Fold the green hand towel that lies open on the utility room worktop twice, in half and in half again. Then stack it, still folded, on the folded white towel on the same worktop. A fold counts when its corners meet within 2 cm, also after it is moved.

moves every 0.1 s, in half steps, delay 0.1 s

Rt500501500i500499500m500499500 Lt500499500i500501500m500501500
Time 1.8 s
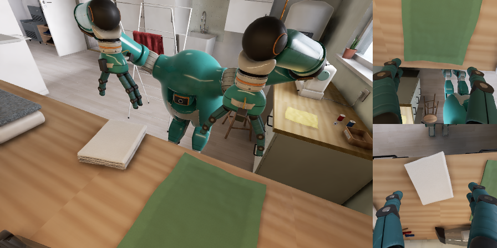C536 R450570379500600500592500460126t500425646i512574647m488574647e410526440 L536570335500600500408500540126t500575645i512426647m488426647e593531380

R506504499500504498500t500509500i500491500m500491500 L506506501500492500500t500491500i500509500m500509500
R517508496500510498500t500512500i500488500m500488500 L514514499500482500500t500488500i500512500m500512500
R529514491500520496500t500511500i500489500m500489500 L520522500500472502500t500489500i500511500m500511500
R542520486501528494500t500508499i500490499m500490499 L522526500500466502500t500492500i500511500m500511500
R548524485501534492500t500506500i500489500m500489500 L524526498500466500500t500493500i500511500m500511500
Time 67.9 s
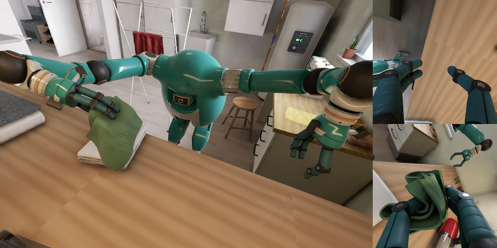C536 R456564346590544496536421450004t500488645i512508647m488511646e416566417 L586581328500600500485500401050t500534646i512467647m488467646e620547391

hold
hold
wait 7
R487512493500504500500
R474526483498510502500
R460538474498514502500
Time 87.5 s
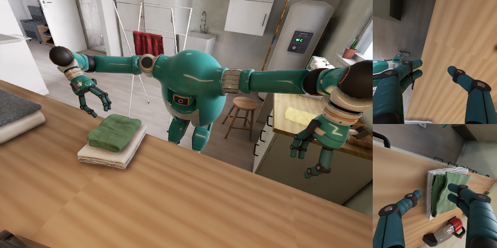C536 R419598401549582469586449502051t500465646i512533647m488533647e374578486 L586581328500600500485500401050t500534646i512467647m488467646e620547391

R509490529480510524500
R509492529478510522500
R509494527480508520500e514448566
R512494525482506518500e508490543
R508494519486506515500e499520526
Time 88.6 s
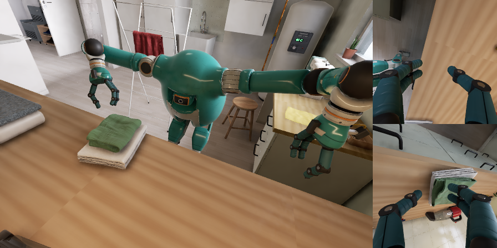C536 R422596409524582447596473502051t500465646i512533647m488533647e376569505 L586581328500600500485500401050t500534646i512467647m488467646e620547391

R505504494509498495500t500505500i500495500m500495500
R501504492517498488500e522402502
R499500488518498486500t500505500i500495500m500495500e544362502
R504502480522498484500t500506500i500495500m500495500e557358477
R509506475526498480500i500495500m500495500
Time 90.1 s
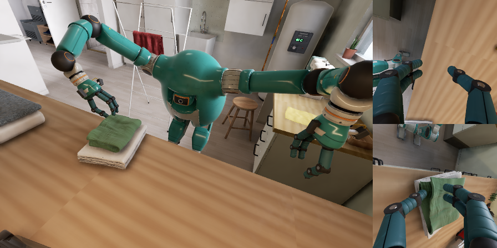C536 R431601398557581490580442486032t500475645i512524647m488524647e391535477 L586581328500600500485500401050t500534646i512467647m488467646e620547391

R526500497e501502494
R524500496e501502494
R514500497
hold
hold
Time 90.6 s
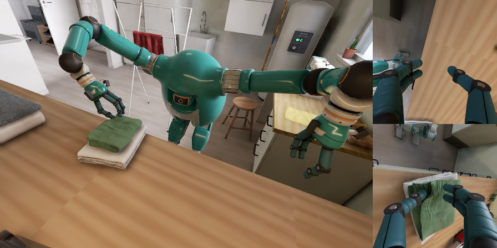C536 R437601397557582490580442486032t500475645i512524647m488524647e391535475 L586581328500600500485500401050t500534646i512467647m488467646e620547391

R498502502t500503500i500496500m500497500
R496504502t500505500i500495500m500495500e494510501
R496504502i500495500m500495500e492512501
R494504499t500505500i500495500m500495500e492512501
R496502500t500505500i500495500m500495500e494510501
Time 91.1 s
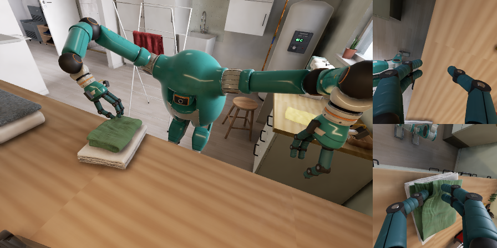C536 R436601398557582490580442486023t500479645i512519647m488520647e390537476 L586581328500600500485500401050t500534646i512467647m488467646e620547391

R496502502t500505500i500495500m500495500e494510501
R496502502t500505500i500495500m500495500e494508501
R496502500t500505500i500495500m500495500e496506502
R496504500t500505500i500495500m500495500e496508502
R496502502t500505500i500495500m500495500e494510501
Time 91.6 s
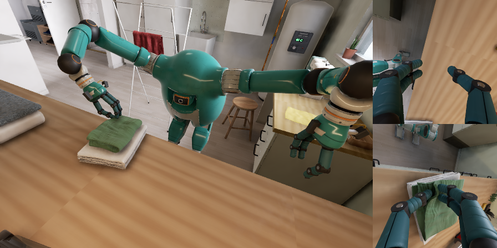C536 R435602398557582490580442486009t500487645i512512647m488513647e389539476 L586581328500600500485500401050t500534646i512467647m488467646e620547391

R496500502t500505500i500494500m500495500e494510501
Rt500505500i500494500m500495500e496508500
R498502500t500505500i500494500m500494500
Rt500506499i500494499m500493499
R500500500t500502499i500493499m500492499
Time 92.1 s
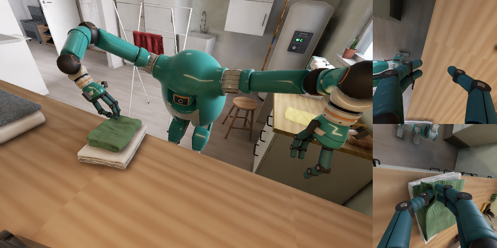C536 R434603398557582490580442486000t500491647i512507648m488509648e387541477 L586581328500600500485500401050t500534646i512467647m488467646e620547391

Rt500509496i500492496m500492496
Rt500522488i500483491m500482491
Rt500533479i500475485m500474485
Rt500535476i500472483m500471483
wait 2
R492500497
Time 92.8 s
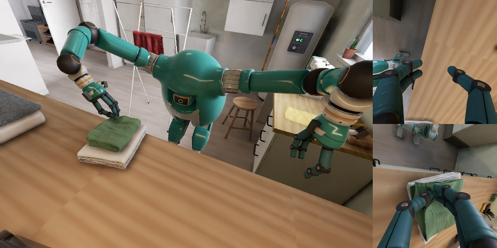C536 R434602398557581490580442486000t500493646i512503647m488507647e387541477 L586581328500600500485500401050t500534646i512467647m488467646e620547391

R483500492
R481502490e496510496
R481502492e494514495
R481500492
R483500492
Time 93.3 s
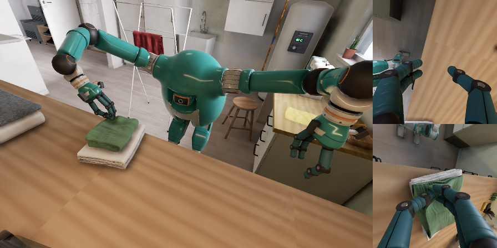C536 R431603396557581490580442486000t500493645i512503646m488507647e387543476 L586581328500600500485500401050t500534646i512467647m488467646e620547391

R490500495
hold
hold
hold
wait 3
R498492500
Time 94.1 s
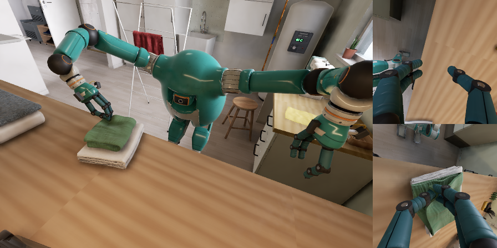C536 R428602395557581490580442486000t500493645i512503646m488507647e387543475 L586581328500600500485500401050t500534646i512467647m488467646e620547391

R496484500
R490486499
R484492500
R480496500
R482498500
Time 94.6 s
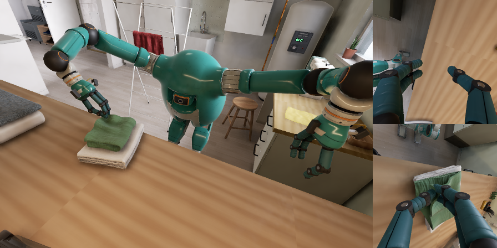C536 R425600395557581490580442486000t500493645i512503646m488507647e387543476 L586581328500600500485500401050t500534646i512467647m488467646e620547391

R490500501
R496500500
R498500500
hold
Rt500532478i500475485m500472484
R500502500t500519488i500488492m500485491
R500504500t500491498i500515499m500511498
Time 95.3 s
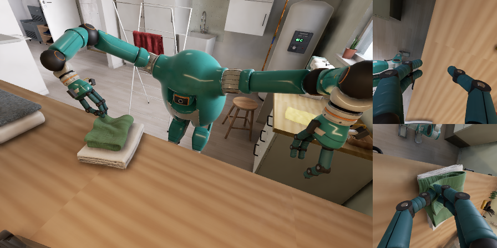C536 R424600395557581490580442486000t500493645i512503646m488507647e387543476 L586581328500600500485500401050t500534646i512467647m488467646e620547391

Rt500470500i500528500m500525499
Rt500465501i500536501m500530500
R496498500t500474501m500525501
R492496501t500490500i500513500m500512500
R481496504
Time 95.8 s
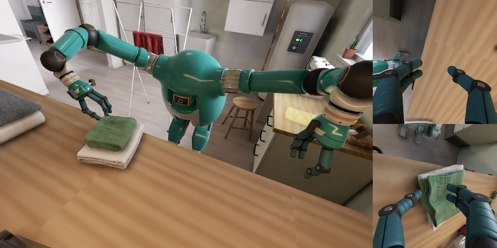C536 R423600395557581490580442486054t500462645i512534647m488534647e387543476 L586581328500600500485500401050t500534646i512467647m488467646e620547391

R471496505
R465496509t500501500
R465496511
R477496514491502507500
R490496515482504514500
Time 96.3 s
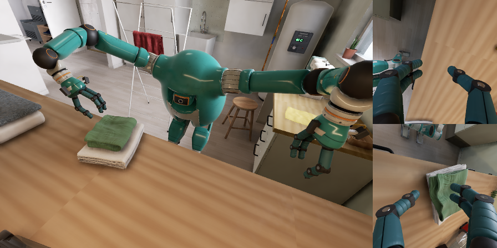C536 R416599397557581490580442486060t500461645i512538647m488538647e386544478 L586581328500600500485500401050t500534646i512467647m488467646e620547391

R498494522478504518500
R502494524476504520500
R504496522474504520500
R506496523474504520500
R506494525474502520500
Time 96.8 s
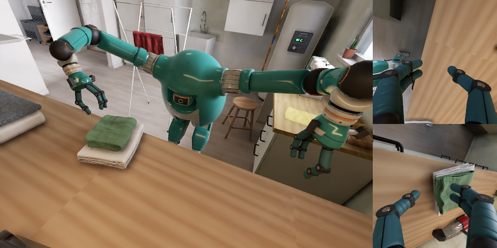C536 R414598402542586470589454494060t500461645i512538647m488538647e382547494 L586581328500600500485500401050t500534646i512467647m488467646e620547391

R506494525474502520500
R506496525476504520500
R506498525476504520500
R506498523474504518500
R504498520476504516500
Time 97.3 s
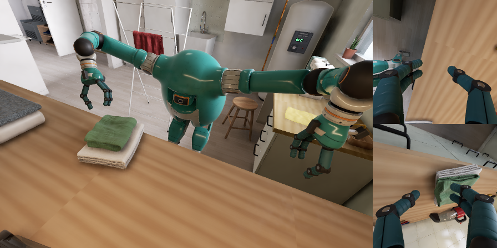C536 R416596409523581446596473501060t500461645i512538647m488538647e380559513 L586581328500600500485500401050t500534646i512467647m488467646e620547391

R503498512487502511500
R502498504
R500500500
hold
R500500498500500498500t500504500i500496500m500496500
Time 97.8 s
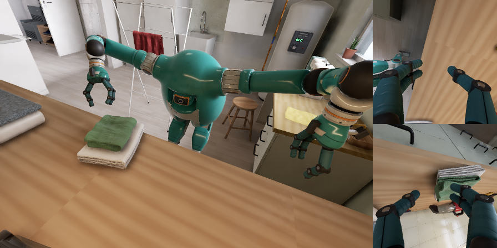C536 R416596411517577439598479501060t500461645i512538647m488538647e380562516 L586581328500600500485500401050t500534646i512467647m488467646e620547391

R500502484505504492500t500505500i500495500m500495500
R499502466510506485500t500505500i500495500m500495500
R501504450512508477500t500505500i500495500m500495500
R500504440515512471500t500504499
R498502436515514469500t500513497i500490498m500490498
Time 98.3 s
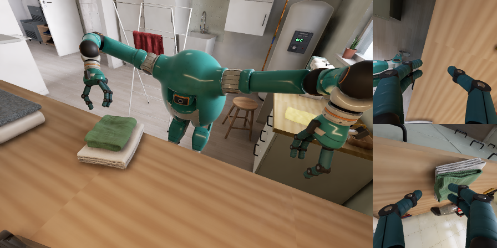C536 R416596404523579443595469496050t500466646i512533647m488533647e380556509 L586581328500600500485500401050t500534646i512467647m488467646e620547391

R501502434515512469500t500504499i500497499m500497499
R500504436515512469500t500498501i500501500m500501500
R500504436517512470500e513480427
R500504436515514469500
R500506436515514469500
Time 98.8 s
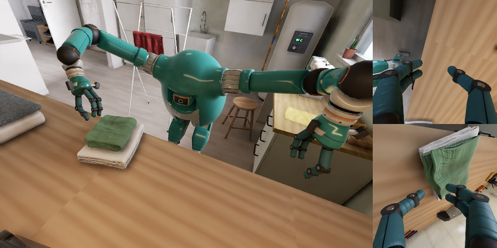C536 R417597385542577453578443476043t500470645i512530646m488530646e384545485 L586581328500600500485500401050t500534646i512467647m488467646e620547391

R500502436515512469500
R500504438515512469500e513518429
R499504452513510475500e507526446
R499504468508508483500e504524464
R500500484503504492500e502512482
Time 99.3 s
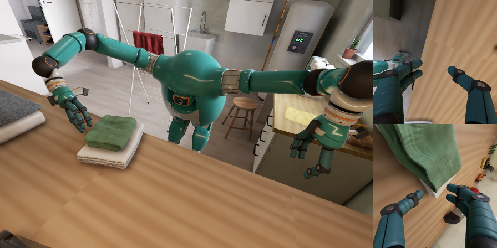C536 R417598370556571457559430461044t500469645i512530646m488530646e387548470 L586581328500600500485500401050t500534646i512467647m488467646e620547391

Re499508494
hold
hold
hold
R500500500
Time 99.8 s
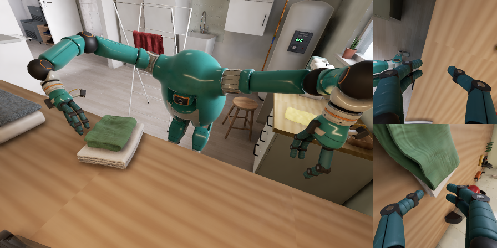C536 R417598368558570457556428459044t500469645i512530646m488530646e387550468 L586581328500600500485500401050t500534646i512467647m488467646e620547391

R505500494
R514502483
R522504476
R522504476e506512477
R520502478
R516502483
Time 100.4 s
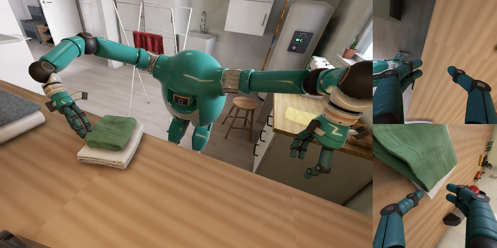C536 R421599364558570457556428459044t500469645i512530646m488530646e388551464 L586581328500600500485500401050t500534646i512467647m488467646e620547391

R514498485
R514498485
R514496485
R514496485
R511498489
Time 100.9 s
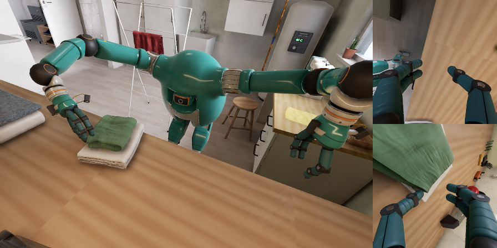C536 R425599359558570457556428459044t500469645i512530646m488530646e390551459 L586581328500600500485500401050t500534646i512467647m488467646e620547391

hold
hold
hold
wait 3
R490500501
R478500504
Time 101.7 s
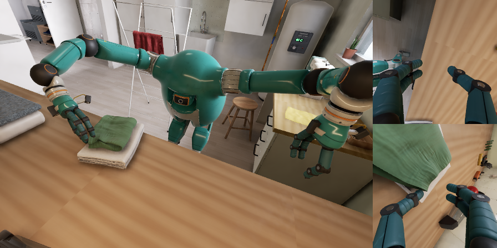C536 R426598358558570457556428459044t500469645i512530646m488530646e391551458 L586581328500600500485500401050t500534646i512467647m488467646e620547391

R473500505
R473498505
R469496509
R464492515
R464490517
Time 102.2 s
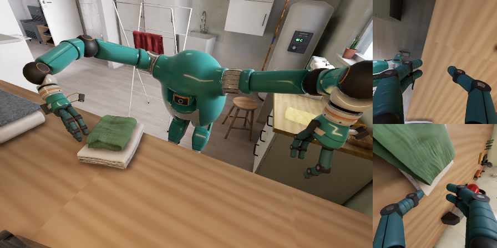C536 R419598360558570457556428459044t500469645i512530646m488530646e390552459 L586581328500600500485500401050t500534646i512467647m488467646e620547391

R466490515
R481494508
hold
R500500500
hold
R500500502t500495500i500504500m500505500
R501500512497498506500t500487500i500513500m500513500
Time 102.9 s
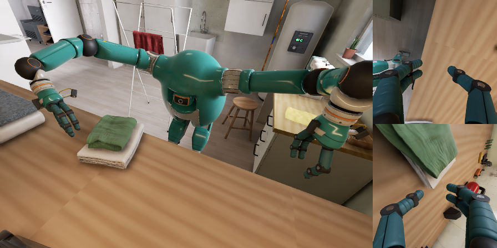C536 R413596363558569457556428459044t500469645i512530646m488530646e389552462 L586581328500600500485500401050t500534646i512467647m488467646e620547391

R501496528495496512500t500483500i500517500m500517500
R503492547490492517500
R504492563487490525500
R505492569485490527500i500503500m500503500
R505490571485488527500
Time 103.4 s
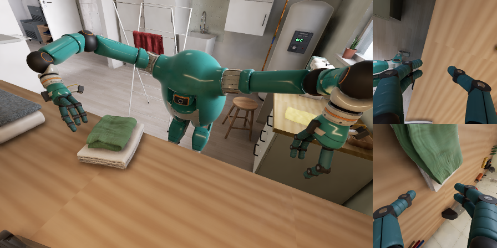C536 R413595372550574455567434467078t500452646i512547646m488547646e385549474 L586581328500600500485500401050t500534646i512467647m488467646e620547391

R505492573485488529500
R505492573485488529500
R505492573487488529500
R505492571487488529500
R505492571487488527500
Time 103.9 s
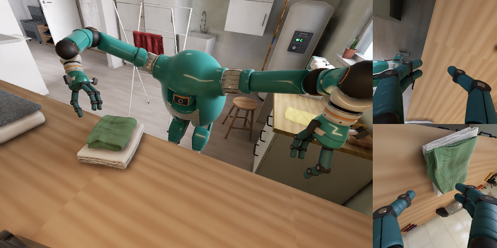C536 R414593392534578448586451484079t500451645i512548646m488548646e381550496 L586581328500600500485500401050t500534646i512467647m488467646e620547391

R503492573487488527500
R503492571487488527500
R504492563487490525500
R504494545490492517500
R501498526495496512500
